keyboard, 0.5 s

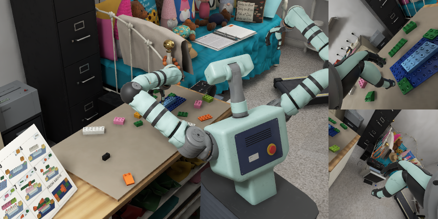R 523 793 1864, 0 100 0, -54 0 84, 50, tips 13 8 104, 20 70 105, 5 71 105. L -42 1013 1716, 0 100 1, 82 0 -58, 50, tips 13 -7 105, 20 -70 106, 6 -70 106. Base. Camera 1092, 0 53 85, 100 1 0

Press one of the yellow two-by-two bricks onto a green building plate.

R> x1 L> a77 f17 s33 q2
